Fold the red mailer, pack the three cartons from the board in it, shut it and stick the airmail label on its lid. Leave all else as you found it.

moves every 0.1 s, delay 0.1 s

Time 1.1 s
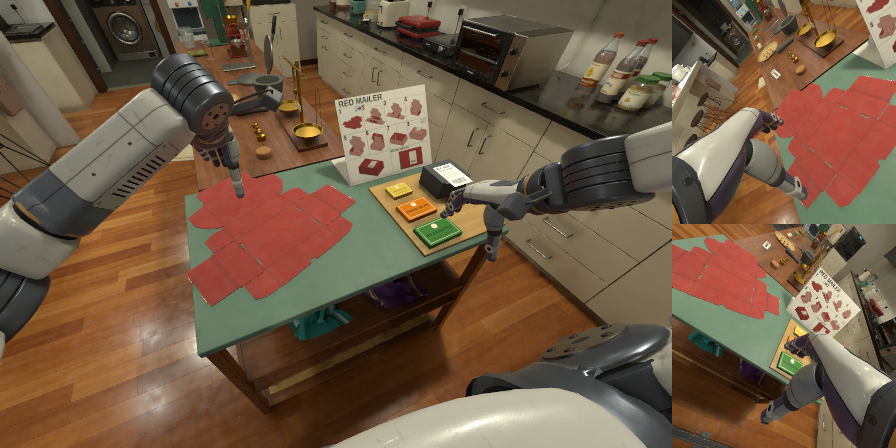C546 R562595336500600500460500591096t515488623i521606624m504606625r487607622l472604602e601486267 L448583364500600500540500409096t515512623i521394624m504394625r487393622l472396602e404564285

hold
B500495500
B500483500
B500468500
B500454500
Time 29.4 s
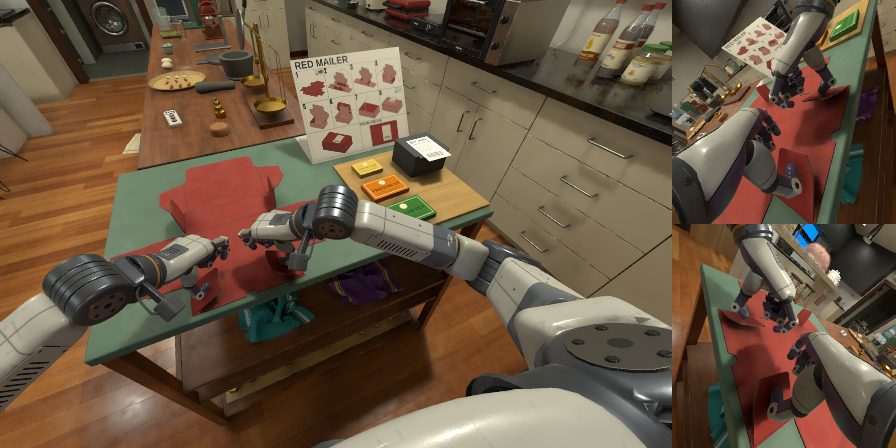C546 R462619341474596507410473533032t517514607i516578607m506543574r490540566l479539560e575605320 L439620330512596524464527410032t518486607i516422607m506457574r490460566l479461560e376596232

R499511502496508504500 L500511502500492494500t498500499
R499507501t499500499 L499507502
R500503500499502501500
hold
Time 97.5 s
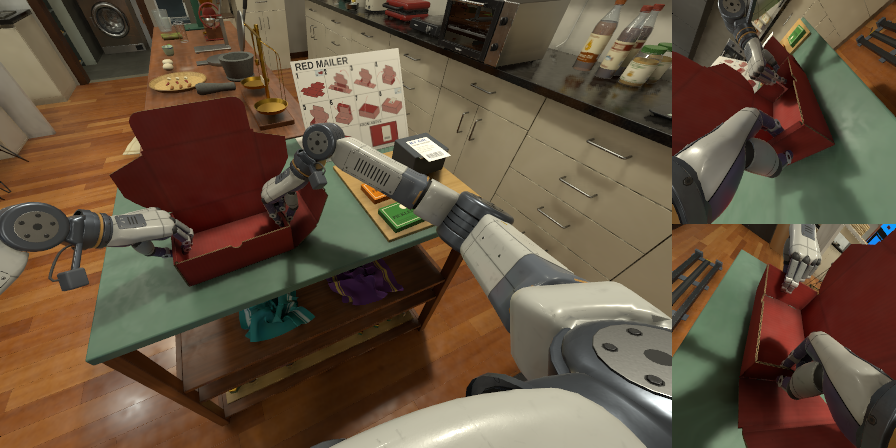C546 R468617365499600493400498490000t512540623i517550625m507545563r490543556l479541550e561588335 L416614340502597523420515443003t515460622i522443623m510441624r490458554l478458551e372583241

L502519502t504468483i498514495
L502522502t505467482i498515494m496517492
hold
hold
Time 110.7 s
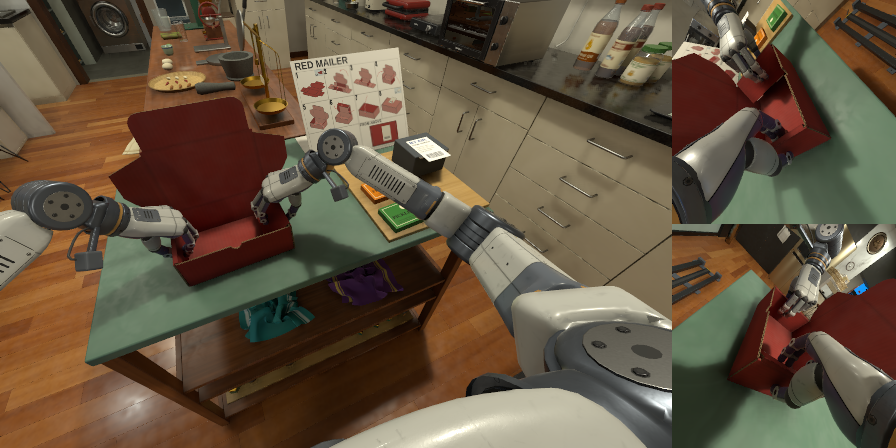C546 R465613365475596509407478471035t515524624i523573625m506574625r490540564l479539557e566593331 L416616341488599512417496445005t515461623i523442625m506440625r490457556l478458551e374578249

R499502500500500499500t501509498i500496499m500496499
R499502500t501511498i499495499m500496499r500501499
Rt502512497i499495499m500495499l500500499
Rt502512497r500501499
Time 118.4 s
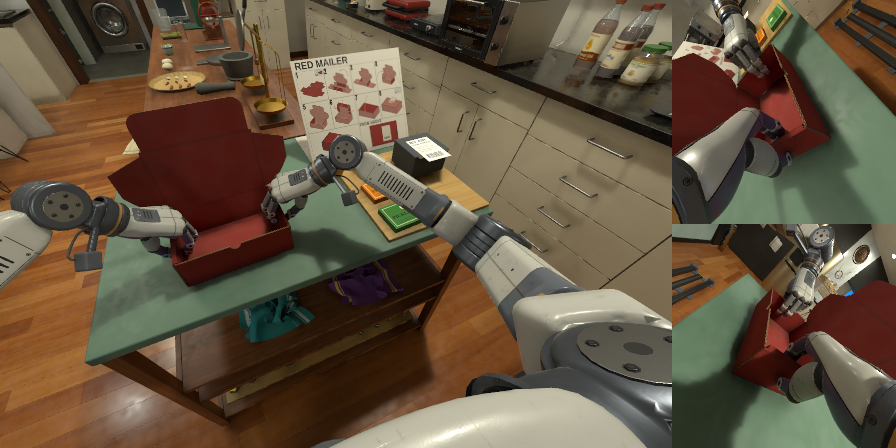C546 R468614366469595508408472471008t514537623i523559624m508562625r490543556l478542551e569595329 L416616341488599511417496445005t515462623i523443625m506441625r490457556l478458551e373578248

R497506499501500491500t506534482i498484493m497480489
R498511500500500496500
R499517500t506535482i498487495
R499521500
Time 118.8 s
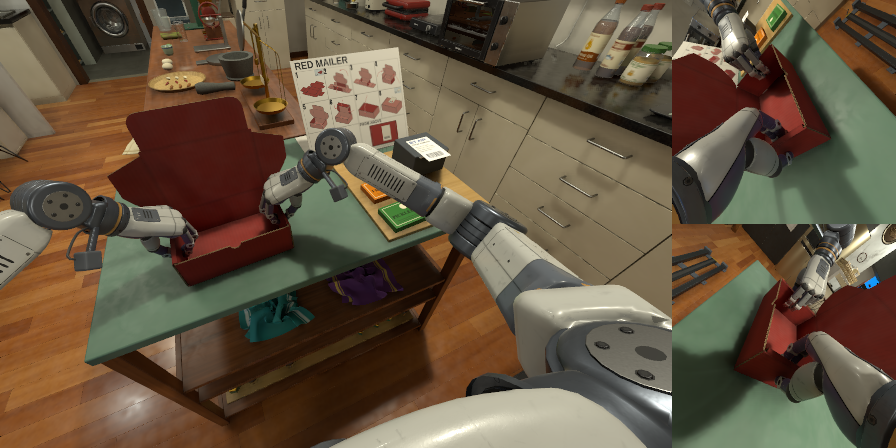C546 R467615366481597512405485471005t514538623i523556623m505559624r490544555l478542551e567591332 L416616341488599512417496445005t514462623i523443625m506441625r490457556l478458551e373578249

R499521500i498488494m501485492
hold
hold
R499522500497500496500t505529487i499492497m498489495
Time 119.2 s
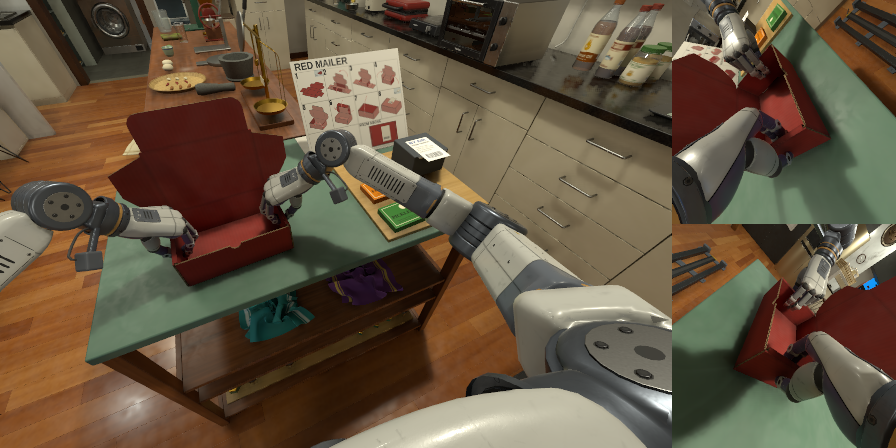C546 R467615367480597514406485471003t514538623i522555623m507558624r490544556l478542551e567592333 L416616341488599512417496445005t514462623i523443625m506441625r490457556l478458551e373579249

R498523500498500495500t504522491i500495498m498492496
R498523500498500494500t503517494i500497499m499494497
R499524501t503514496i500498500m500495498
R499524501497500496500t502512496i500499500m500496498
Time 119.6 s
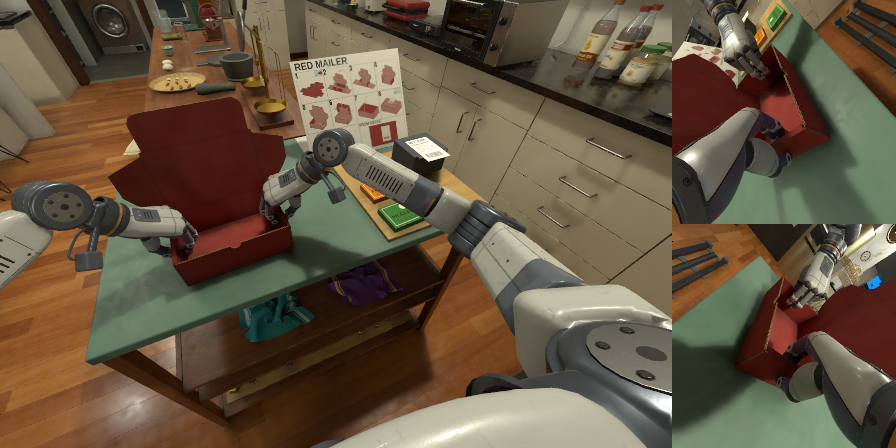C546 R467615367483597515405489470004t514538623i523556623m506558624r490544555l478542551e566591333 L416616341488599512417496445005t514462623i523442625m506441625r490457556l478458551e373579249

Rt502511497i499500500m500497499
Rt502510497i500501500
Rt502509497m500498499
Rt502509498
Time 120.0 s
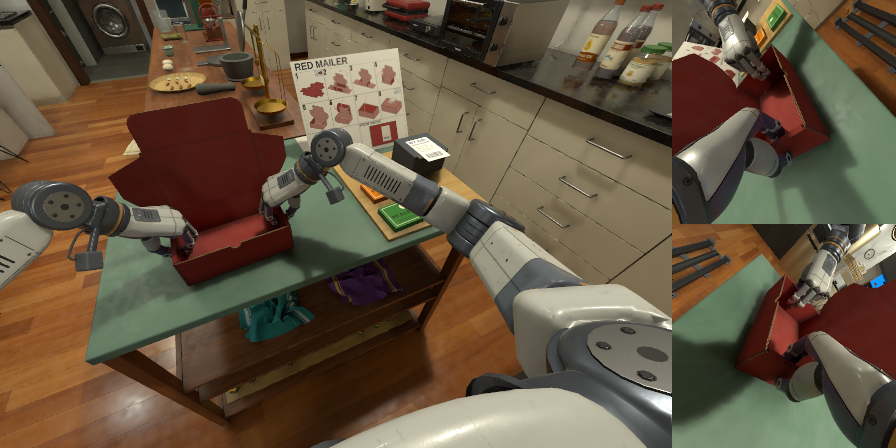C546 R467616367485598516405490470006t514536624i523556624m507558624r490544555l478542551e566591333 L416616341488599512417496445005t514462623i523442625m506441625r490457556l478458551e373578249

Ri500501500
Rt502508498m499499499
hold
Rm500499500
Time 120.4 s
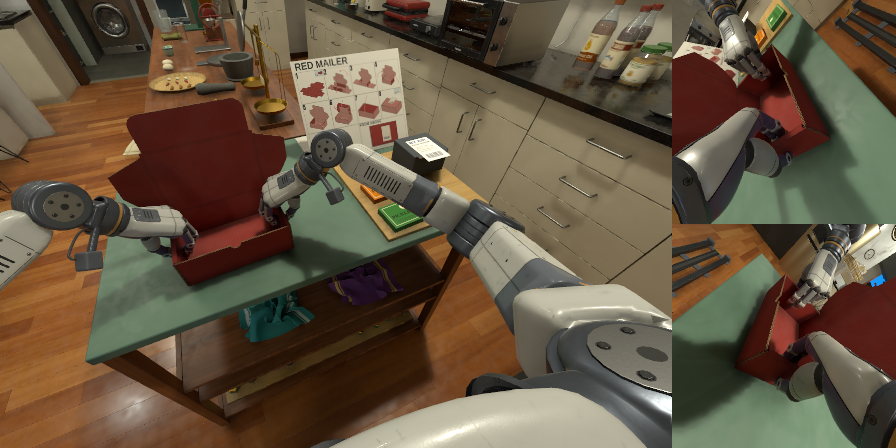C546 R467616367485598516405490470007t513536624i523557624m506558624r490544555l478542551e566591333 L416616341488599512417496445005t514462623i523442625m506441625r490457556l478458551e373578249

hold
R500519501t502507498m500499500
R501511501t501502499
R501500501t500499500i500501500m500501500r500500501
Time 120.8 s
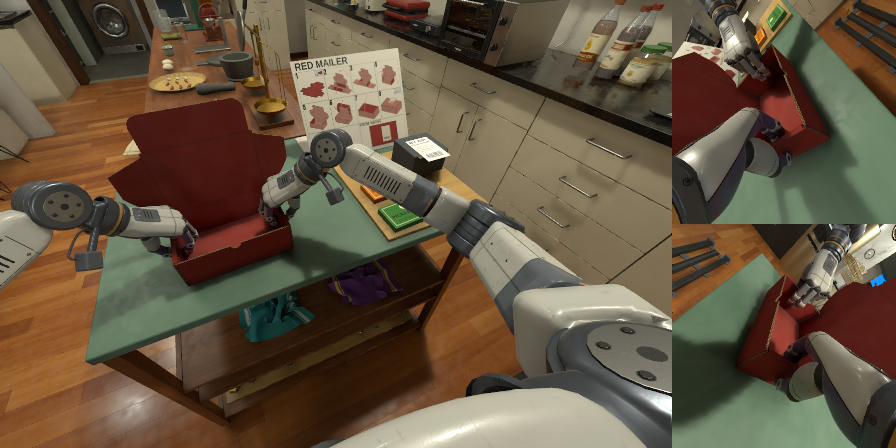C546 R467616367485598516405490470008t513536624i523558624m506559624r490544555l478542551e566591333 L416616341488599512417496445005t514462623i523442625m506441625r490457556l478458551e373578249

R500485501t500497500i500503500m500503499r500500499
R500469501t500495500i500505500m500505499r500500499
R505459502t501483500i500516501m500516501r500500503l500500502
R511461503499502499500t501473501i501528502m500525502r500497504l501498505
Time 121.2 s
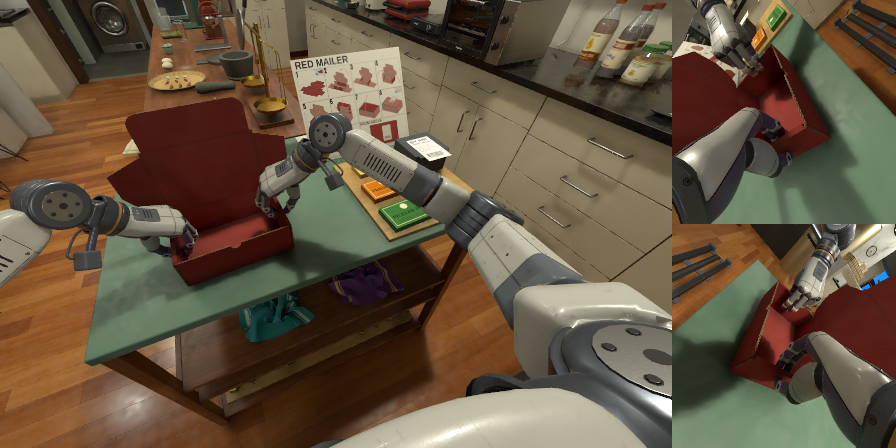C546 R468607366487598513405491471017t513531624i523562624m506563624r490544555l478542551e565588334 L416615341488599511417496445005t515462623i523442625m506441625r490457556l478458551e374578248

R520471507497511498500t501466500i501535501m500530502r500497507l501497505
R527482510494521497500t501473499i500526500m500528500r500497505l501498504
R535489512492527496500t501483498m500518499r500498503l500500503
R541494513492528496500i500506499r500500502l500500502
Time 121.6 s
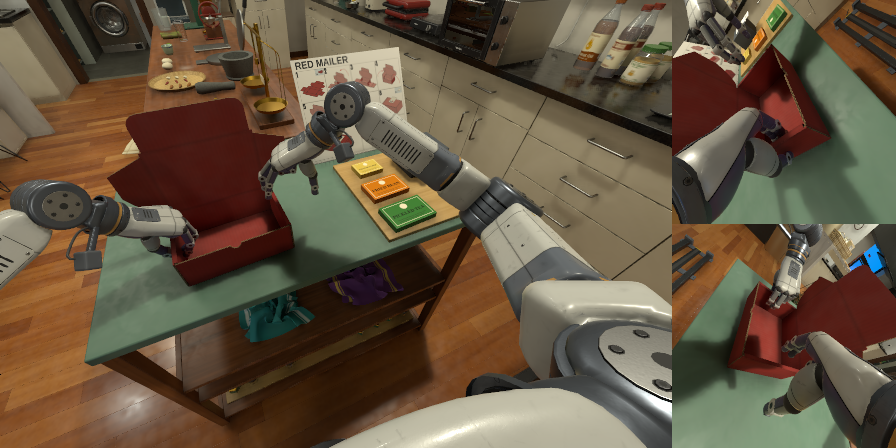C546 R478596369492599509401493492091t515494624i524601626m506600626r490540562l479539557e570582336 L416616341488599511417496445005t515462623i523442625m506441625r490457556l478458551e374578248

R547497514493529496500r500500502l500500502
R550498513493528497500r500500502e540490486
R553499510495528498500r500500502e544488482
R556500508498528499500
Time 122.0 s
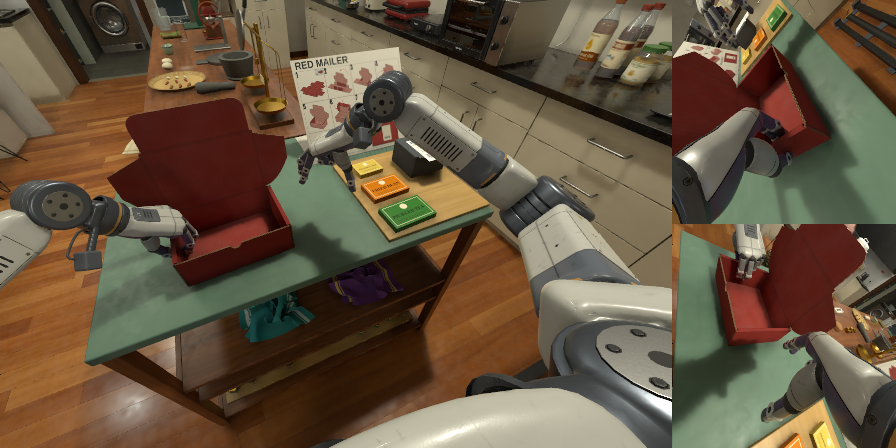C546 R498594374499600500406499534096t515489623i524605625m506604625r490539565l478539559e585578331 L416616341488599511417496445005t515462623i523442625m506441625r490457556l478458551e374578248

R557501506500527499500r500501501
R556502504500525500500
R555503504500524500500
R552503504500522500500
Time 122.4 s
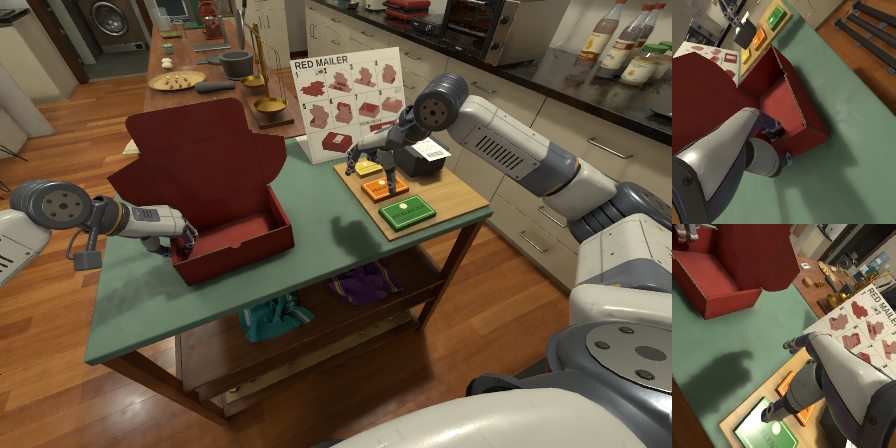C546 R523594376499600500426500568096t515489623i524605625m506604625r490540566l478539559e605572320 L416615341488599512417496445005t515462623i523442625m506441625r490457556l478458551e374578248

R547505504500523499500
R540508503500522499500
R531518503500515500500
R521528503
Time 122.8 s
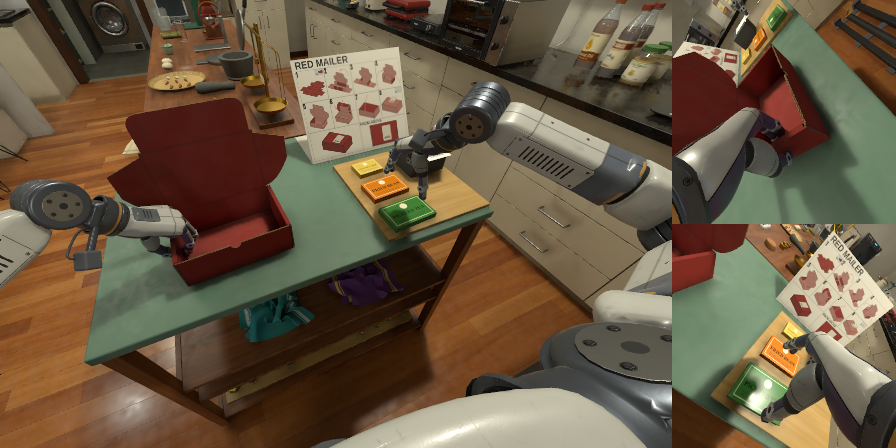C546 R542597377500600501452499588096t515489623i524605625m506604625r490540566l478539559e618564308 L416616341488599512417497445005t515462623i523442625m506441625r490457556l478458551e374578248

R511532502
R504530501
R500520500
hold
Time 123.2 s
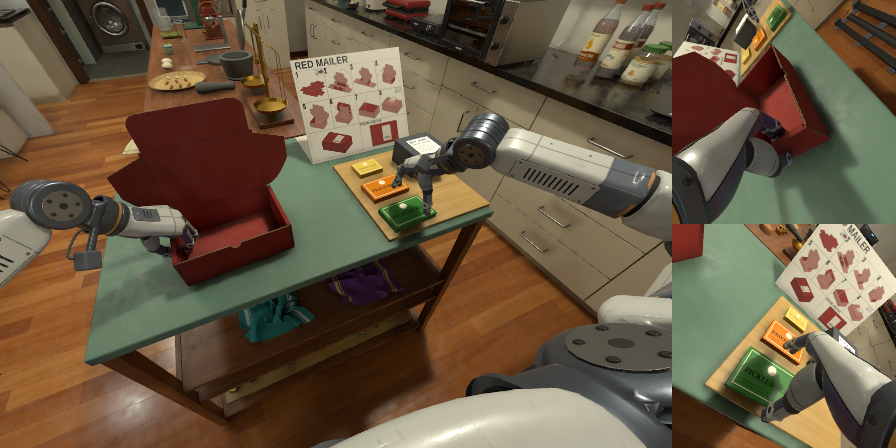C546 R546609378500600500453500588096t515489623i524604625m506604625r490540566l478539559e621562303 L416616341488599511417496445005t515462623i523442625m506441625r490457556l478458551e374578248

hold
hold
R500512498499501500500
R499523496499502500500
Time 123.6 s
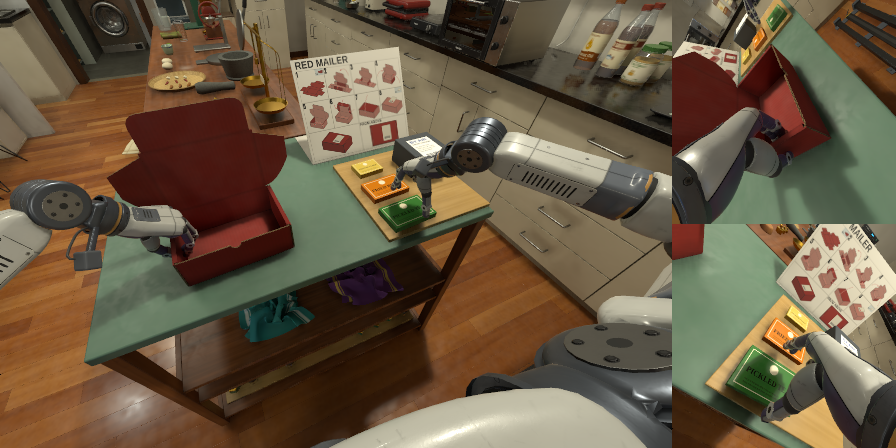C546 R546610378500600501454499589096t515489623i524604625m506604625r490540566l478539559e621562303 L416616341488599511417496445005t515462623i523442625m506441625r490457556l478458551e374578248

R499525497
R500520499
R500512500
hold
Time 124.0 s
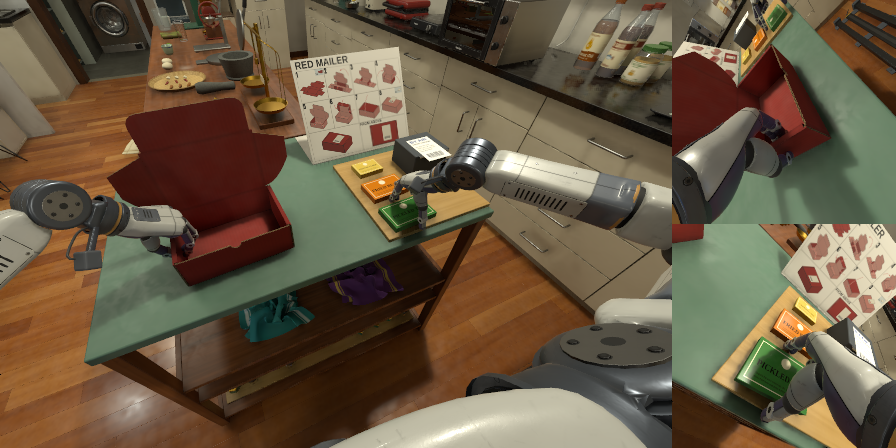C546 R546620376500600499455500589096t515489623i524604625m506604625r490540566l478539559e621563303 L416616341488599511417496445005t515462623i523442625m506441625r490457556l478458551e374578248

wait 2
Rt500509501i500495500m500494500
hold
Rt500508501i500495500m500494500
Rt500506500i500494500m500494500
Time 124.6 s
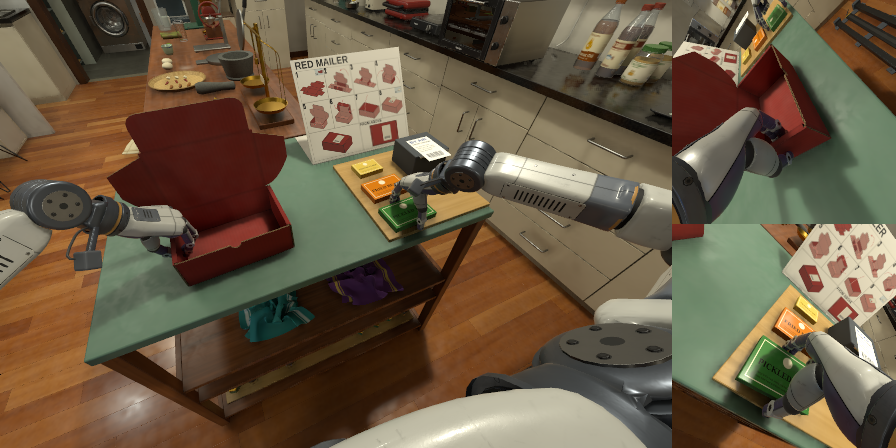C546 R546620376500600500455500589088t515497624i524599625m506600625r490540566l478539559e621564303 L416616341488599511417496445005t515462623i523442625m506441625r490457556l478458551e374578248

Rt500505500i500494500m500495500
Rt500505500i500494500m500499500
Rt500502500i500499500m500499500
Rt500508501i500497501m500496501r500500499
Rt500513500i500493501m500493500r500500497l501500497
Rt500516500i499491501m500492500
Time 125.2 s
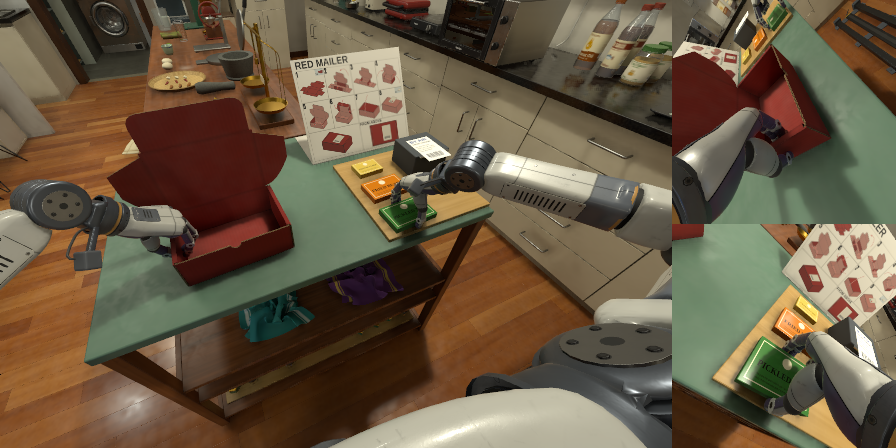C546 R546620376500600500455500589077t515502624i524594625m506595625r490540566l478539559e621564303 L416616341488599511417496445005t515462623i523442625m506441625r490457556l478458551e374578248

R500493501r500500497
R500479501t501516500r500500497l501500498
R500468501r500500497l500500498
R500464500r500500497l500500498
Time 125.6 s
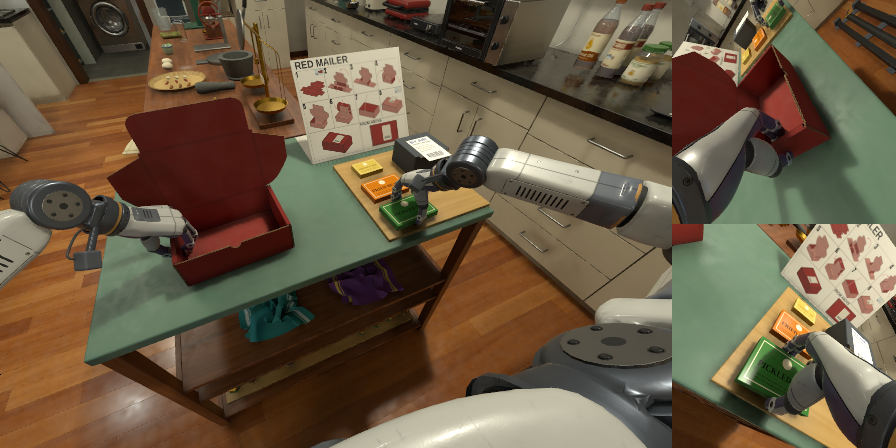C546 R546616376500600500455500589075t515503624i523593625m506594625r490540562l479539556e621563303 L416615340488599511417496445005t515462623i523442625m506441625r490457556l478458551e374578248

R499471500r500500497l500500498
R499486500
Rr500501498l500501498 Lt502487496i499504499
hold
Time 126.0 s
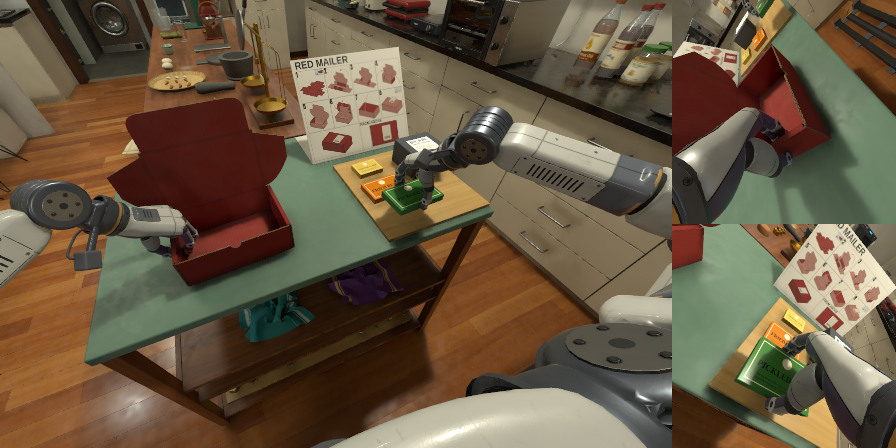C546 R546605376500600500455500589075t515503624i523593625m506594625r491540558l479540553e622561303 L416616341488599511417496445005t515462623i523442625m506441625r490457556l478458551e374578248

R500500501
R490498501r499501499l500501499
R473495501
R456492501e473526530 Lt503486495
R445489501i500492501r500502499e463528537
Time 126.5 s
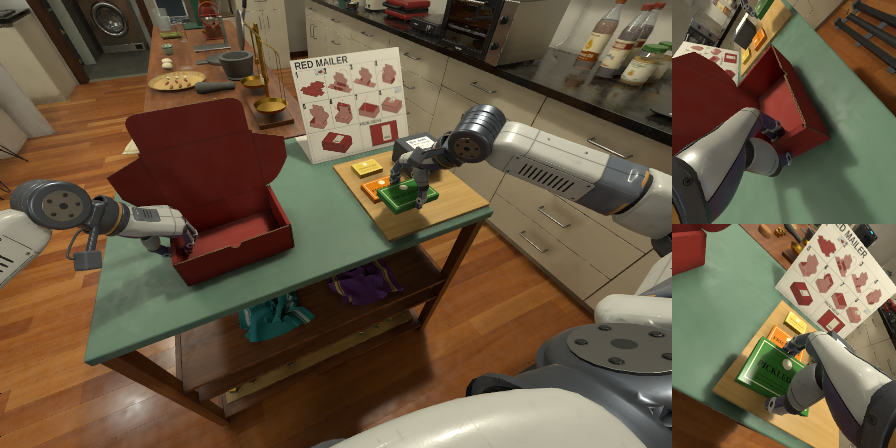C546 R540604376499600500455500589075t515503624i523593625m506594625r490541557l478541551e618565306 L416615341488599511417496445005t514462623i523442625m506441625r490457556l478458551e373578249

R440488501
R438489501
R438488501
R439488500
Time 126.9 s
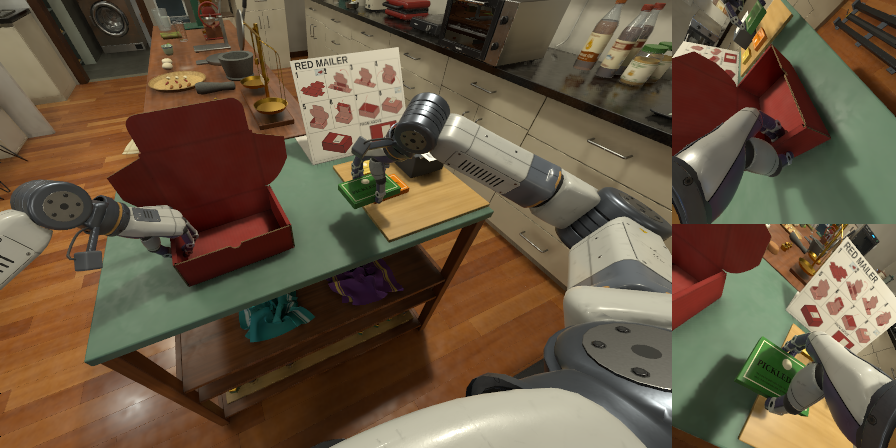C546 R516599377500600499455500589075t515503624i524593626m506594625r490543556l478541551e600576323 L416616341488599511417496445005t515462623i523442625m506441625r490457556l478458551e374578248

R439489498
R439492495
R440495489e446498518
R441498481
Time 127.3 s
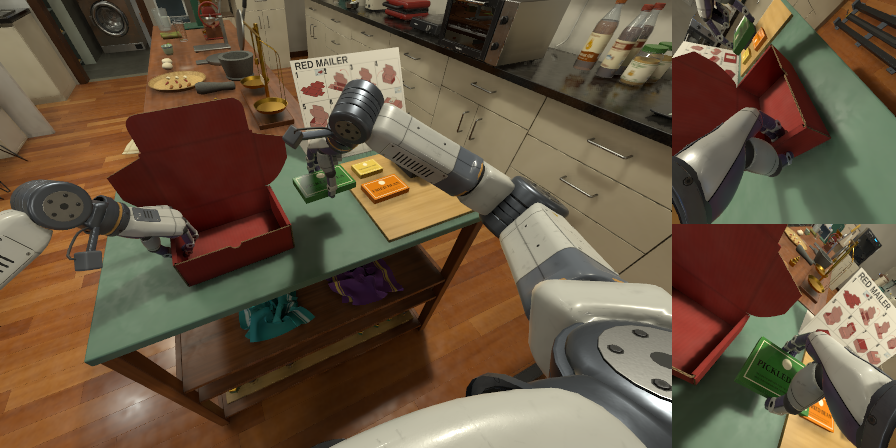C546 R490595376500600499455500589075t515503624i524593626m506594625r490543556l478541551e575580335 L416616341488599511417496445005t515462623i523442625m506441625r490457556l478458551e374578248

R443501477501500500500
R443502476
R444502476
R446501476
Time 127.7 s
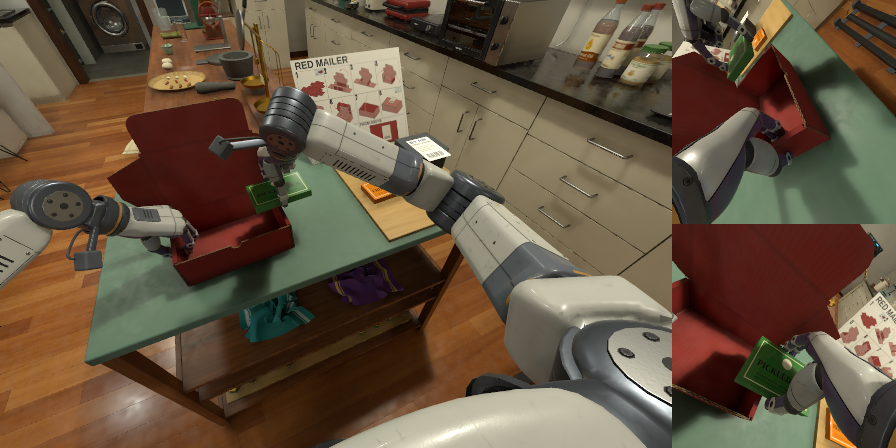C546 R465595366500600500455500589075t515503624i524593626m506594625r490543556l478541551e552580339 L416616341488599511417496445005t515462623i523442625m506441625r490457556l478458551e374578248

R452504479
R462510484e467499495
R474520490
R487532495
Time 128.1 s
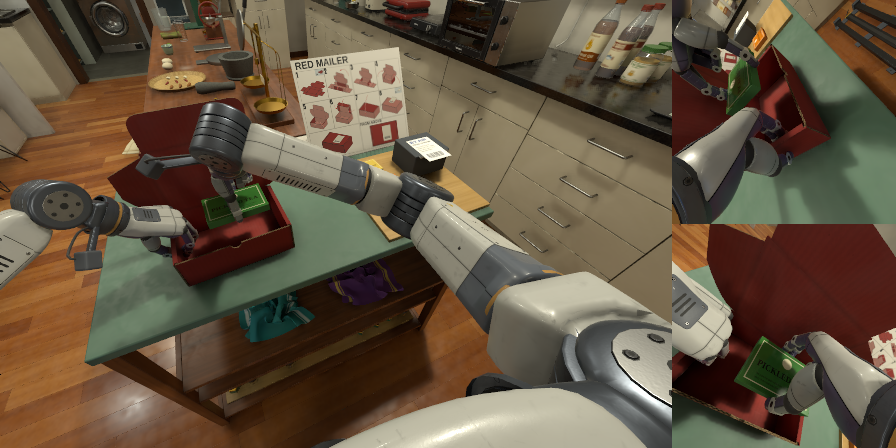C546 R445597357500600500455500589075t515503624i524593626m506594625r490543556l478541551e533580337 L416616341488599511417496445005t515462623i523442625m506441625r490457556l478458551e374578249

R495541498
R499543500
R500540500
R500532501
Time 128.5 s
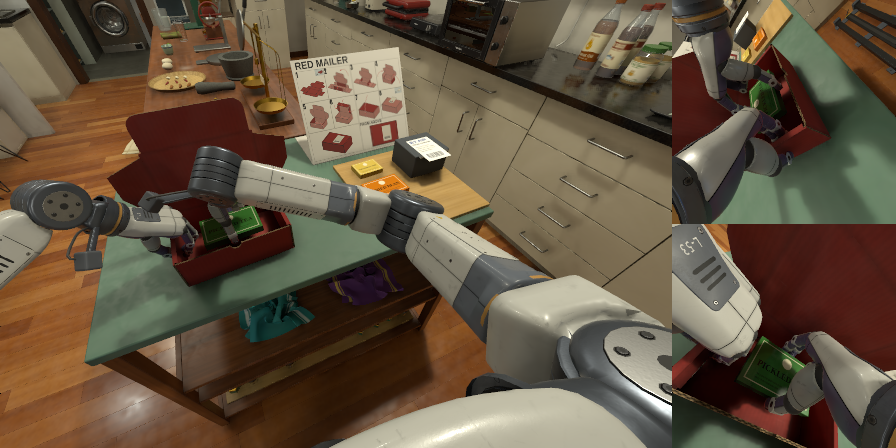C546 R441613356500600500455500589075t515503624i524593626m506594625r490543556l478541551e532587334 L416616341488599511417496445005t515462623i523442625m506441625r490457556l478458551e374578248

R500520501
R500509501
hold
hold
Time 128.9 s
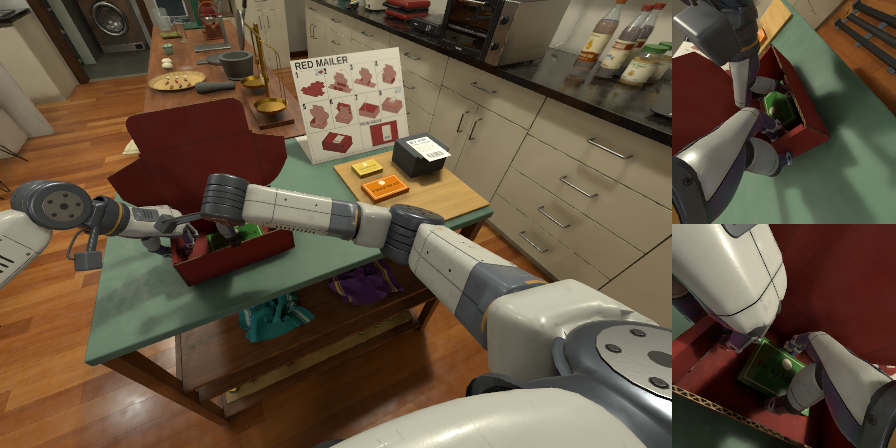C546 R441622356500600500455500589075t515503624i524593626m506594625r490543556l478541551e534592332 L416616341488599511417496445005t515462623i523442625m506441625r490457556l478458551e374578248

R501500500t501512500i499494500m500494499
Rt500504500i500498500m500498500
R500499500t500499500i500501500m500501500
Rt500497500i500503500m500503500
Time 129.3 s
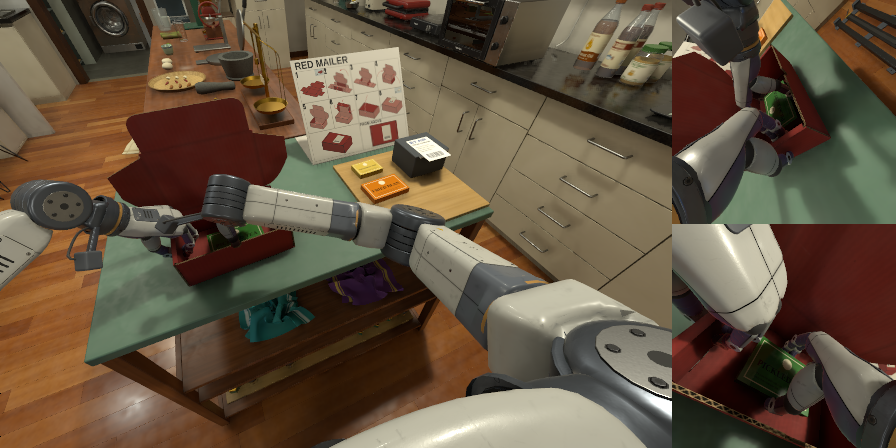C546 R441622356500600500455500589077t515502624i524594625m506594625r490543556l478541551e534592332 L416616341488599511417496445005t515461623i523442625m506441625r490457556l478458551e374578248

Rt500495500i500505500m500505500
Rt500489499i500506500m500509500r500498504l500500503
Rt500492500i500505500m500505500r500499503l500499503
Rr500498506l501498506
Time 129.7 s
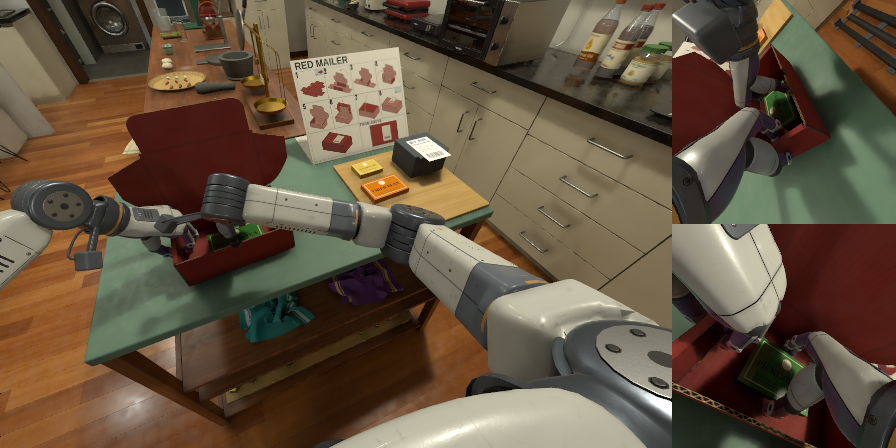C546 R441622356500600500455500589093t515493624i524601625m506602625r490542558l478541553e534592332 L416616341488599512417497445005t515461623i523442625m506440625r490457556l478458551e374578248

Rr500500504
Rr500500504l500500503
Rr500500502l500500502
Rr500500502
R500497501e500495503
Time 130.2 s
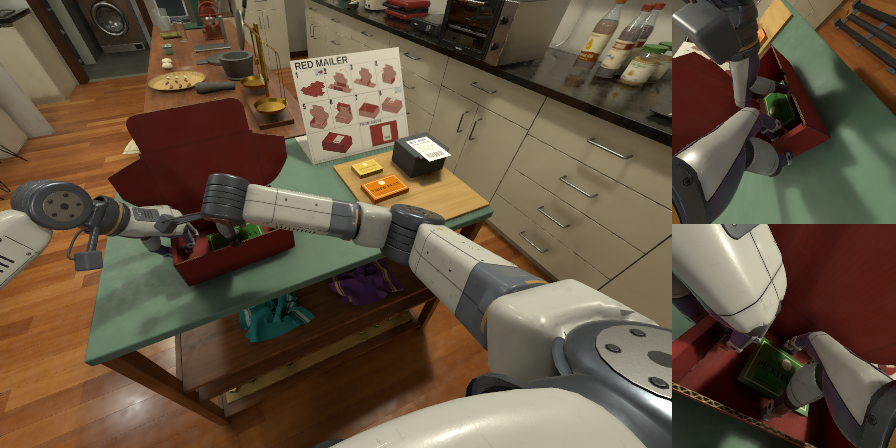C546 R441622356500600500455500589096t515491624i524602625m506602625r490541564l478540558e534592332 L416616341488599512417497445005t515461623i523442625m506440625r490457556l478458551e374578249

R500483501r500499501l500500501
R500467500r500499501
R500456500
R503454501
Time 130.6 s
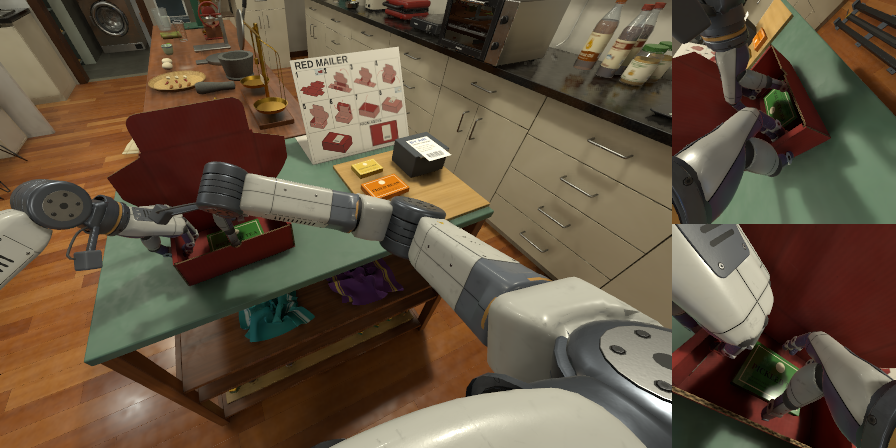C546 R441614356500600500455500589096t515491624i524602625m506602625r490540565l478539559e533588334 L416615341488599511417496445005t515461623i523442625m506440625r490457556l478458551e374578248

R513458505
R524467509e517483509
R535479515e529490508
R543491518e538498505
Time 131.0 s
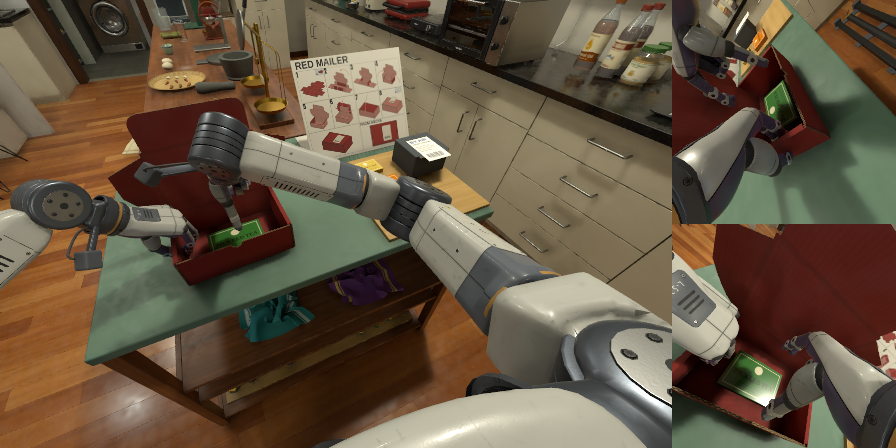C546 R446597358500600500455499589096t515491624i524602625m506602625r490540566l478539560e535580337 L416616341488599512417497445005t515461623i523442625m506440625r490457556l478458551e374578249

R549498520e547501503
R552500522
R554501523
R554501524
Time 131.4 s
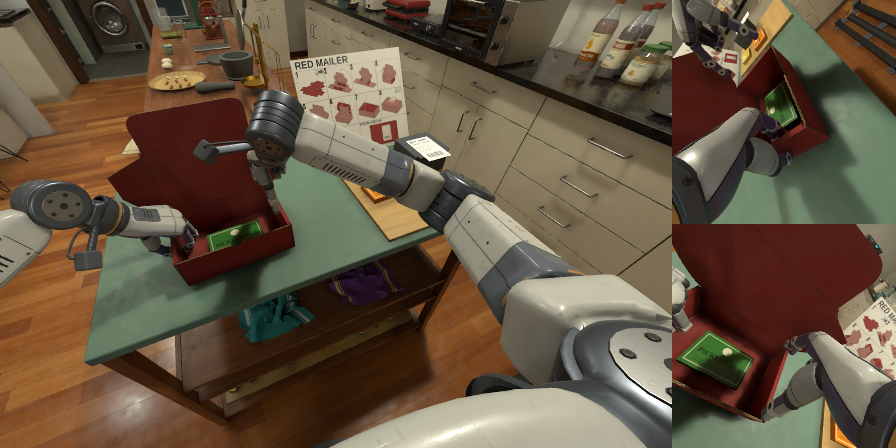C546 R467594366500600500455499589096t515491624i524602625m506602625r490540566l478539560e554580339 L416615341488599512417497445005t515461623i523442625m506440625r490457556l478458551e374578248

R553501526
R552501528
R551501528
R551501530e539491487
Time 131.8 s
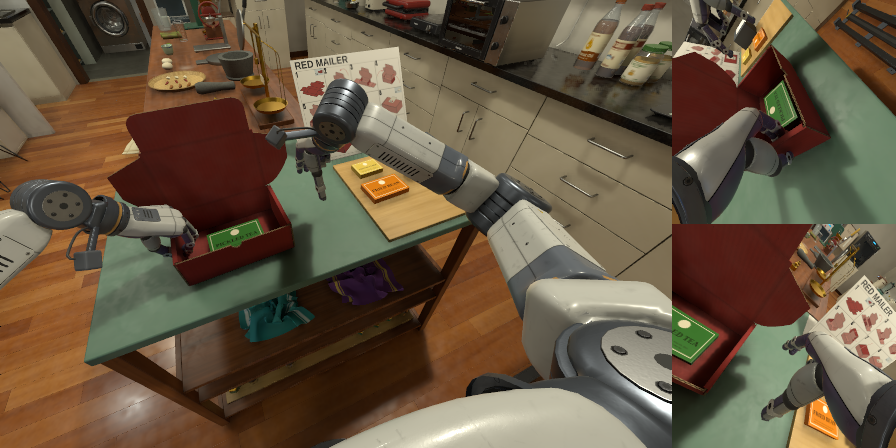C546 R489595377500600500455500589096t515491624i524602625m506602625r490540566l478539560e574579335 L416615341488599512417497445005t515461623i523442625m506440625r490457556l478458551e374578248

R550501530
R549501530
R549501530
R547501529
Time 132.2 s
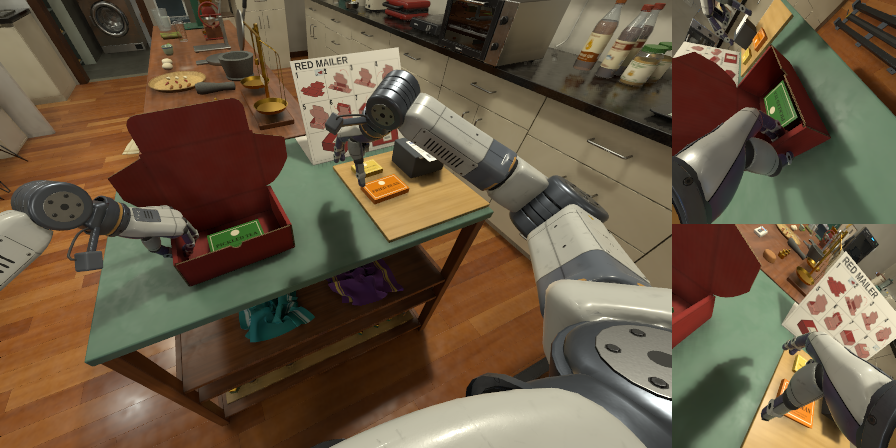C546 R511595389500600500455500589096t515491624i524602625m506602625r490540566l478539560e590577329 L416616341488599512417497445005t515461623i523442625m506440625r490457556l478458551e374578248

R542503525
R536508521
R528518517
R519528512 Lt502486495
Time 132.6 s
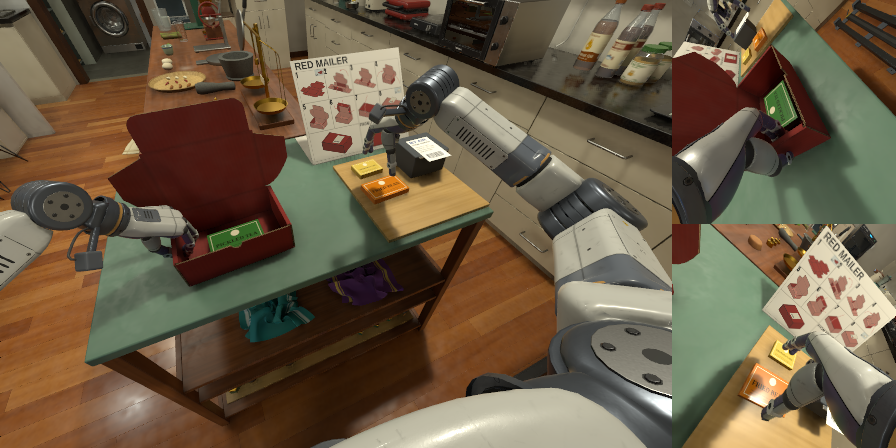C546 R530597400500600500455500589096t515491624i524602625m506602625r490540566l478539560e598575325 L416616341488599512417497445005t515461623i523442625m506440625r490457556l478458551e374578248

R509533507
R503530503
R500519500
hold
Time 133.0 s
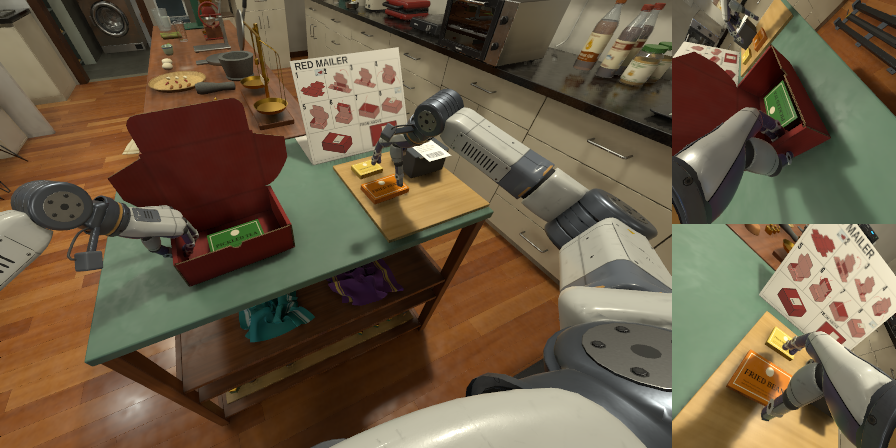C546 R535609403500600500455500589096t515491624i524602625m506602625r490540566l478539560e600578322 L416616341488599512417497445005t514461623i523442625m506440625r490457556l478458551e374578248

hold
hold
R499511496
R499522493500499500500
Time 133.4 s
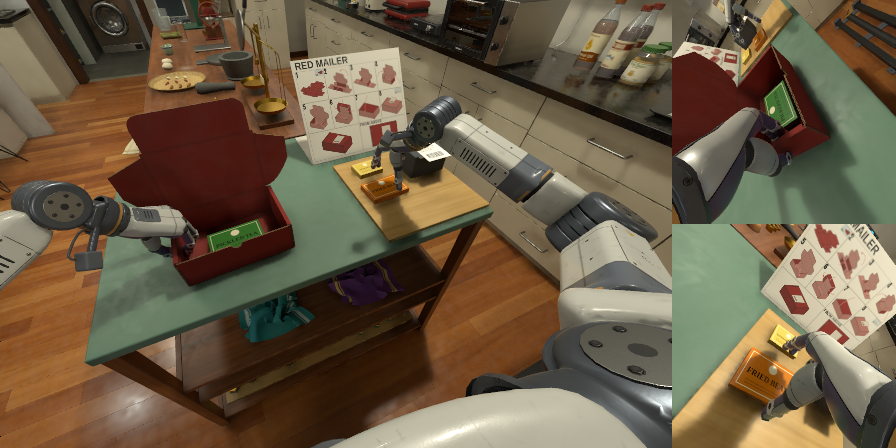C546 R535610403500600500455500589096t515491624i524602625m506602625r490540566l478539560e600578321 L416616341488599512417497445005t514461623i523442625m506440625r490457556l478458551e374578248

R500526494
R500521499e503502497
R499512500
hold
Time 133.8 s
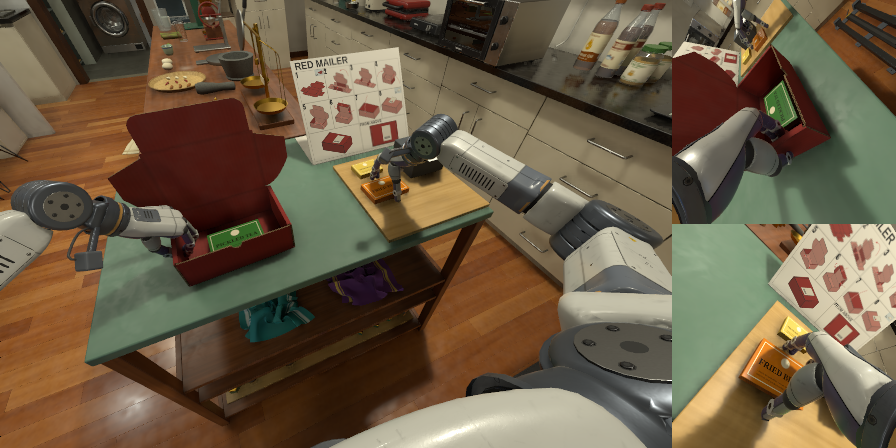C546 R535619401500600500454500589096t515491624i524602625m506602625r490540566l478539560e602580319 L416616341488599512417497445005t514461623i523442625m506440625r490457556l478458551e374578248

hold
R500500501
Rt500505500i500495500m500495500
hold
Rt500505500i500496500m500495500
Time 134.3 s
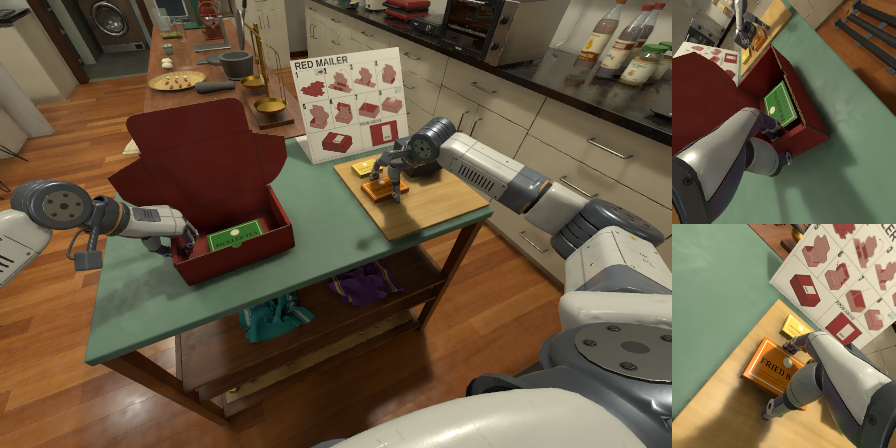C546 R535620401500600500454500589093t515493624i524600626m506601625r490540566l478539560e602580319 L416616341488599512417497445005t514461623i523442625m506440625r490457556l478458551e374578248

Rt500505500i500496500m500495500
Rt500505500i500495500m500495500
Rt500505500m500495500
Rt500505500i500496500m500495500
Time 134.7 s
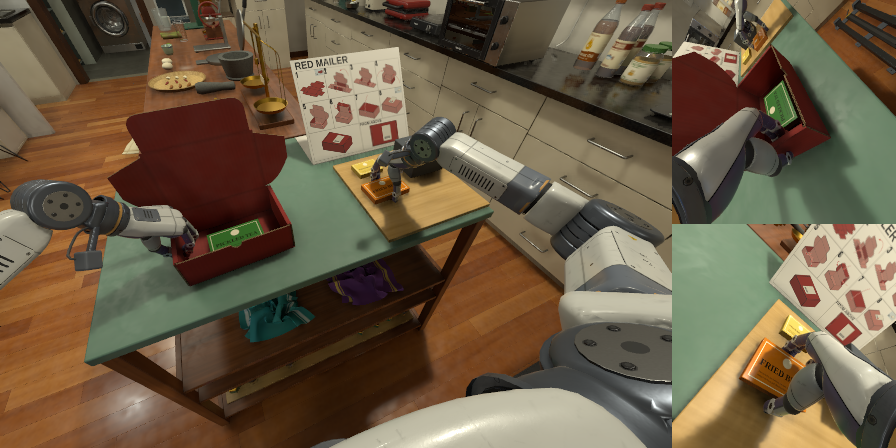C546 R535620401500600500454500589079t515500624i524594626m506594625r490540566l478539560e602580319 L416616341488599512417497445005t514461623i523442625m506440625r490457556l478458551e374578248

Rt500505500i500495500m500495500
Rt499500500m500499500
Rt500503500i500499500m500499500
Rt500510500i500498500m500496499r500500499l501500498
Rt501516500i500495500m500494499r500500497
